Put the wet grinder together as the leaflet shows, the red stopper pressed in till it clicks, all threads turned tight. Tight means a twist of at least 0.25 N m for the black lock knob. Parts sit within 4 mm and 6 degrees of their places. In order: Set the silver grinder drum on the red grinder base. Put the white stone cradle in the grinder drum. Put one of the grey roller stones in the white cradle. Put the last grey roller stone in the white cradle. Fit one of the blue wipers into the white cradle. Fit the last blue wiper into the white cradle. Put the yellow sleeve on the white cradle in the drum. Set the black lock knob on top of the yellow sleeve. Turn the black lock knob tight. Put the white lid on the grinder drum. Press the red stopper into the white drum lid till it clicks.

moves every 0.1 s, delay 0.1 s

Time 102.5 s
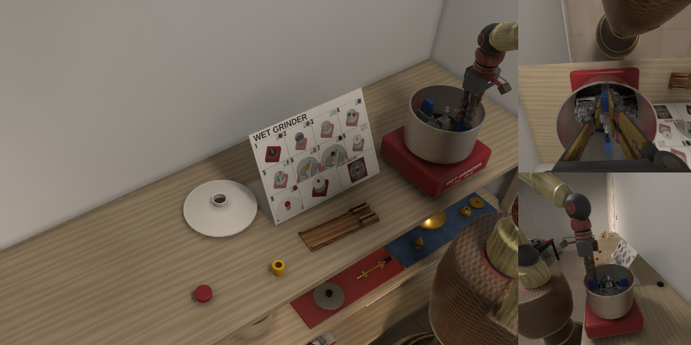C546 R658779565500600499416500445013e669655476

hold
hold
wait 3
R499499498
hold
R499498498
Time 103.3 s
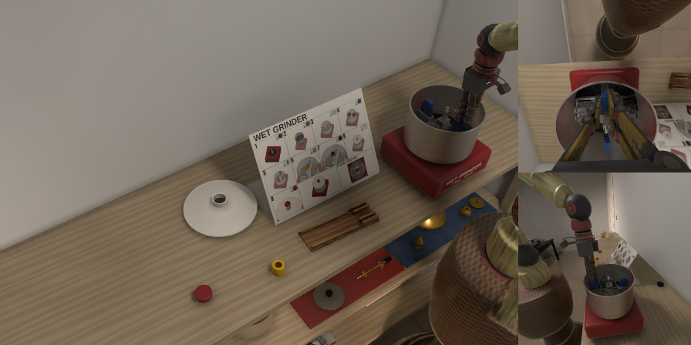C546 R658779564500600499416500445013e669655476

R500498498
hold
hold
R500501499
R500503499500499500500
R500504499
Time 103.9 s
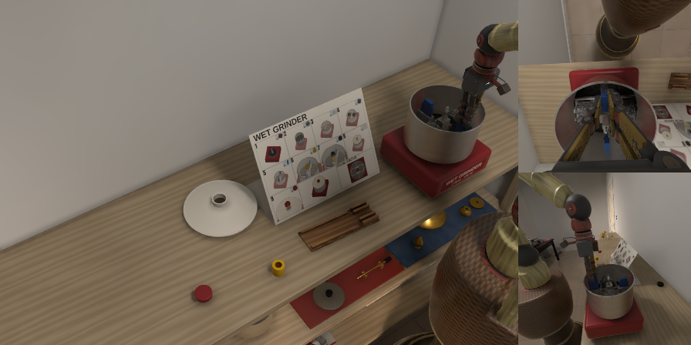C546 R657779564500600499416500445013e669655476

R501504499
R501504498
R500504498
R500504498
R500505499
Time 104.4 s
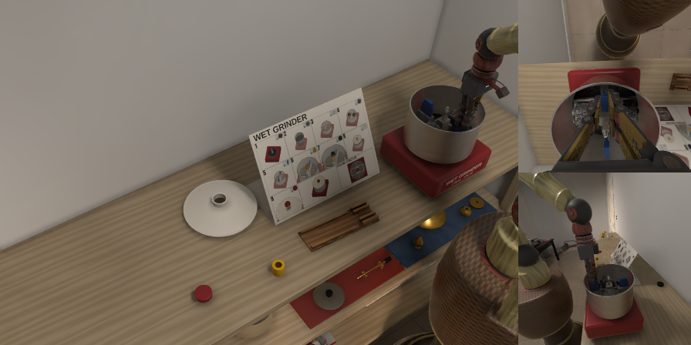C546 R657782564500600499417500444013e668656478

R501505499
R501504499
R500504498
R500504498
R500504498
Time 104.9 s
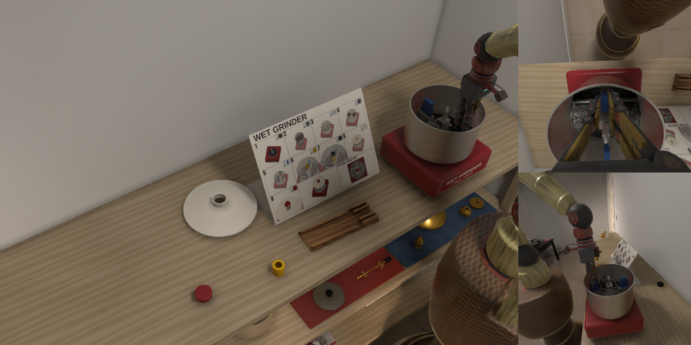C546 R657786564500600499417500444013e668657480

R500503498
hold
R501500499
R501499499
hold
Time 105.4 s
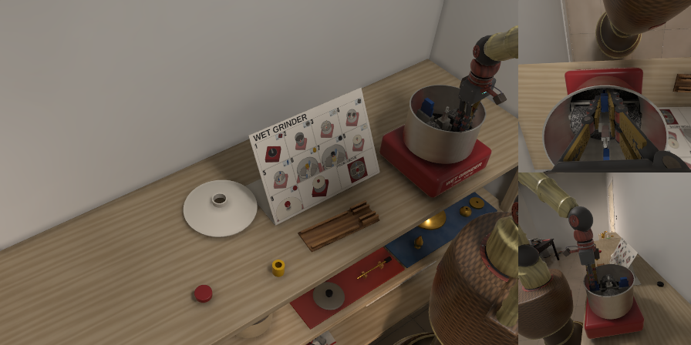C546 R657788564500600499417500444013e668657481

hold
hold
R500499498500500500513
hold
hold
hold
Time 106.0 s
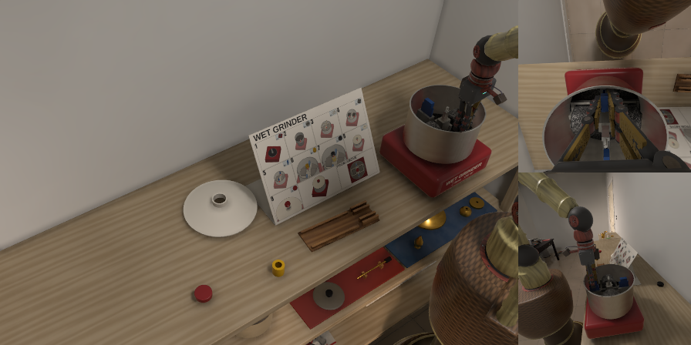C546 R657788564500600499417500444013e668657481

hold
hold
hold
hold
hold
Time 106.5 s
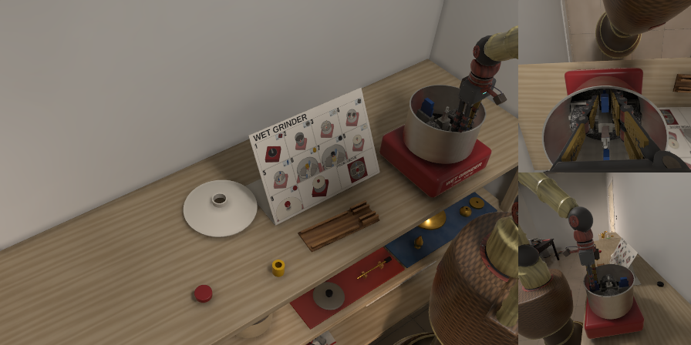C546 R657788564500600499417500444026e668657481

hold
hold
hold
hold
R500492499
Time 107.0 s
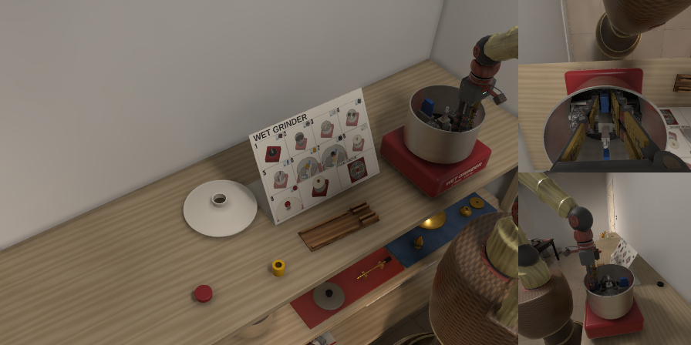C546 R657788564500600499417500444026e668657481

R500484499
R499475498501500500500
R497469496
R491466492503498500500
R483466488505496501530
